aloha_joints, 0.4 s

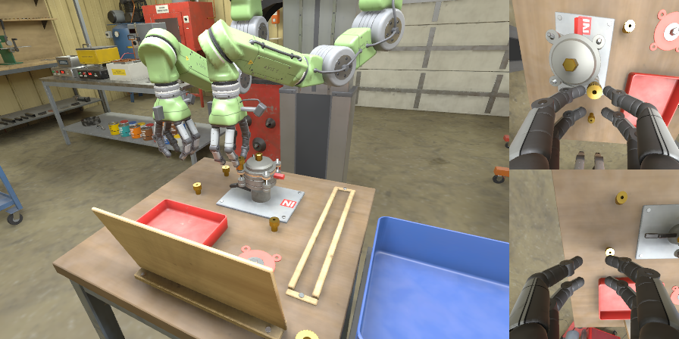R joints 3 -13 45 86 106 163 13, 452 -216 946, 0 0 -100, 0 100 0, 32, tips 18 -24 146, 18 24 147, -18 24 146, -18 -24 146. L joints -34 -5 58 57 124 143 -18, 447 -50 955, 0 0 -100, 100 8 0, 25, tips 19 20 147, 18 -21 147, -18 -20 146, -18 20 147. Torso joints 788. Base. Camera 975 296 1251, -78 -42 -47, -45 89 -5
[-0.594, -0.081, 1.007, 1.002, 2.156, 2.499, -0.313, 0.20, 0.019, 0.020, 0.147, 0.018, -0.021, 0.147, -0.018, -0.020, 0.146, -0.018, 0.020, 0.147, 0.049, -0.219, 0.780, 1.500, 1.855, 2.851, 0.232, 0.25, 0.018, -0.024, 0.146, 0.018, 0.024, 0.147, -0.018, 0.024, 0.146, -0.018, -0.024, 0.146, 0.788, 0.000, 0.000, 0.000]

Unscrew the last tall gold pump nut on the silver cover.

[-0.600, -0.217, 1.205, 0.898, 2.221, 2.412, -1.188, 0.20, 0.019, 0.021, 0.147, 0.018, -0.021, 0.147, -0.018, -0.020, 0.146, -0.018, 0.020, 0.146, 0.049, -0.218, 0.779, 1.500, 1.856, 2.851, 0.232, 0.26, 0.018, -0.024, 0.146, 0.018, 0.025, 0.146, -0.018, 0.024, 0.146, -0.018, -0.024, 0.146, 0.788, 0.000, 0.000, 0.000]
